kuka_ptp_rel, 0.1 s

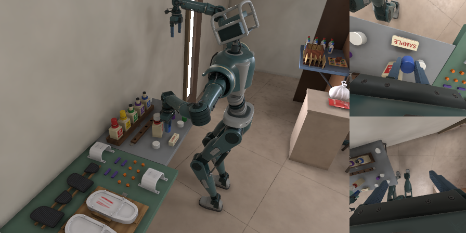R joints 141 27 -128 64 -46 102 -153, 505 -237 463, 0 0 -100, 0 -100 0, 110. L joints 82 97 -99 135 -102 78 42, 273 371 107, 0 1 -100, -4 100 1, 33. Torso joints 409. Base. Camera -225 1368 985, 34 -74 -58, -91 -42 1

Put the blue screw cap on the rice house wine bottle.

R: PTP_REL {A1 -0.04, A2 -0.01, A3 -0.01, A4 -0.05, A5 -0.01, A6 0.00, A7 -0.04}
L: PTP_REL {A1 0.71, A2 -4.18, A3 1.79, A4 -0.09, A5 1.50, A6 2.06, A7 14.15}
L: GRIP(0.0)
